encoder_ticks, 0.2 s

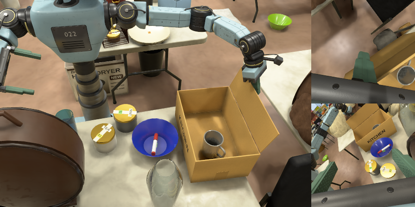R joints 63 30 -23 105 -73 84 2, 421 -70 452, -1 92 -39, 91 -15 -39, 110. L joints 47 85 -35 71 -107 80 27, 403 723 249, 28 26 -92, 68 -73 1, 0. Torso joints 228. Camera 1060 217 967, -67 10 -74, 14 99 0
2760,2384,1785,3244,1218,3003,2075,110,2582,3013,1651,2855,829,2959,2354,0,228

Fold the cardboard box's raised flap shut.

2760,2384,1785,3245,1218,3003,2075,110,2576,3044,1655,2961,841,2987,2438,0,228
